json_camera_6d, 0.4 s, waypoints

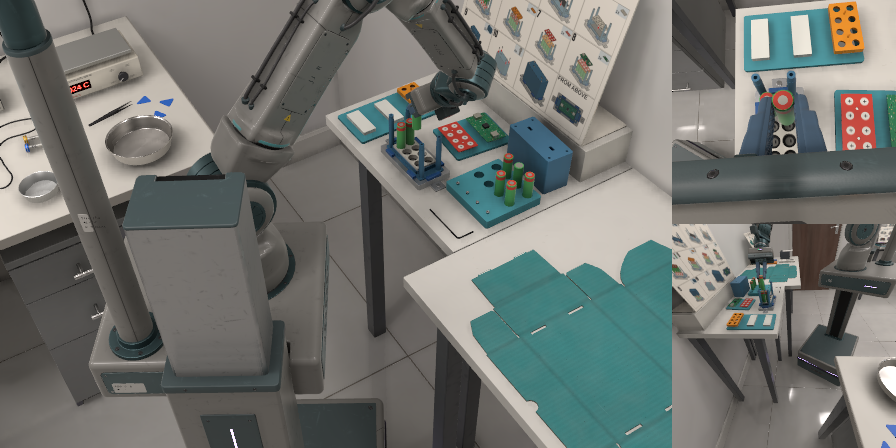R 161 -228 1578, -30 10 95, 87 -39 31, 17. Base. Camera 1899, -6 -71 -70
{"arm": {"position": [0.161, -0.228, 1.578], "rotation": [-0.396, -0.918, -0.032, 0.869, -0.385, 0.310], "gripper": 0.017}, "base": [0.000, 0.000, 0.000]}

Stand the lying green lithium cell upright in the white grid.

{"arm": {"position": [0.163, -0.194, 1.611], "rotation": [-0.394, -0.918, -0.037, 0.870, -0.385, 0.306], "gripper": 0.000}, "base": [0.000, 0.000, 0.000]}
